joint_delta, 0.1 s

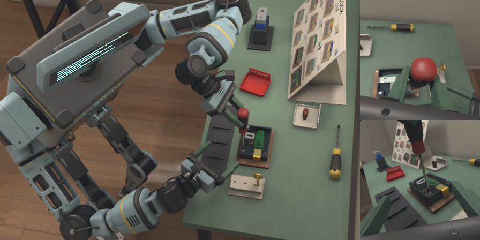R joints 83 11 -47 88 -81 49 -48, 548 121 941, 2 99 -14, 100 -2 0, 100. L joints 144 44 -89 121 -116 96 89, 558 205 1050, 71 19 -68, 26 -97 0, 33. Torso joints 324. Base. Camera 1153 -528 2355, -45 38 -81, 73 68 -9

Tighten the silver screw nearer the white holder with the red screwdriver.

L500500500500500501499468 B500500500
